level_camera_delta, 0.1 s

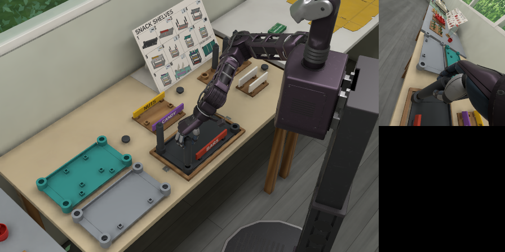R 4 1246 1142, -2 100 -2, -93 -2 -36, 21, tips 13 23 104, 20 57 105, 5 57 105, -9 36 47, -18 35 43. Base. Camera 1405, 0 71 70, 100 -1 0

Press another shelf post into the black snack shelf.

R500500500500500500485t501514496i499492498m500492498r500500500l500500500 B500500500
